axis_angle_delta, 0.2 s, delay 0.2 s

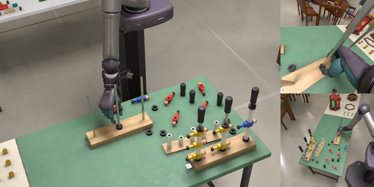R 510 -304 98, 24 19 -95, 64 -77 0, 27, tips 15 18 124, 15 76 126, 6 44 74, -10 40 66, -21 39 60. Base. Camera 1781 -709 1464, -68 28 -68, 41 91 -4

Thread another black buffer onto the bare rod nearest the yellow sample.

position: -0.1 0.1 14.1; rotation: 0.28 0.60 0.75 0.2; gripper: 2.6; thumb: 0.0 0.0 0.0; index: 0.0 0.0 0.0; middle: 0.0 0.0 0.0; ring: 0.0 0.0 0.0; little: 0.0 0.0 0.0
base: 0.0 0.0 0.0
